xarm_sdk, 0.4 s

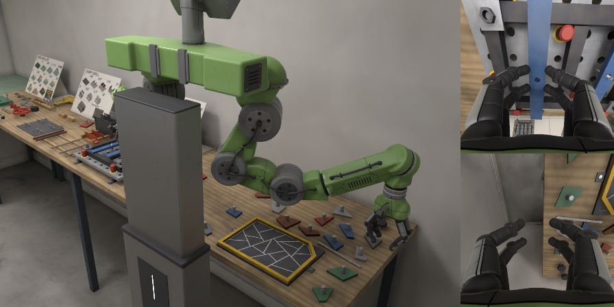R 277 -515 158, 0 0 -100, 2 100 0, 38, tips 19 -27 146, 18 27 146, -18 27 146, -18 -27 146. L 273 721 100, 0 0 -100, 2 100 0, 22, tips 18 19 146, 18 -19 146, -18 -19 146, -18 19 145. Base. Camera -758 -808 873, 69 59 -41, 65 -76 0
right.set_servo_cartesian([277.2, -514.6, 157.9, -179.8, -0.2, 178.8])
right.set_gripper_position(257)
right.move_thumb(18.8, -26.7, 146.0)
right.move_index(18.4, 27.4, 146.4)
right.move_middle(-18.4, 27.3, 146.2)
right.move_ring(-18.4, -27.4, 146.3)
left.set_servo_cartesian([272.8, 721.0, 99.6, 180.0, -0.1, 178.8])
left.set_gripper_position(147)
left.move_thumb(18.1, 19.0, 145.8)
left.move_index(18.4, -18.8, 145.7)
left.move_middle(-18.4, -18.8, 145.6)
left.move_ring(-18.4, 19.0, 145.3)
base.move(0.0, 0.0, 0.0)

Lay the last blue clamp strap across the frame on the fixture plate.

right.set_servo_cartesian([277.2, -515.2, 157.6, -179.8, -0.2, 178.8])
right.set_gripper_position(258)
right.move_thumb(18.8, -26.8, 146.0)
right.move_index(18.4, 27.5, 146.3)
right.move_middle(-18.4, 27.4, 146.2)
right.move_ring(-18.4, -27.5, 146.2)
left.set_servo_cartesian([276.7, 714.5, 101.3, 180.0, -0.2, 178.7])
left.set_gripper_position(46)
left.move_thumb(18.1, -1.6, 136.7)
left.move_index(18.4, 9.9, 131.6)
left.move_middle(-18.4, 10.7, 130.9)
left.move_ring(-18.4, -9.6, 131.3)
base.move(0.0, 0.2, 0.0)
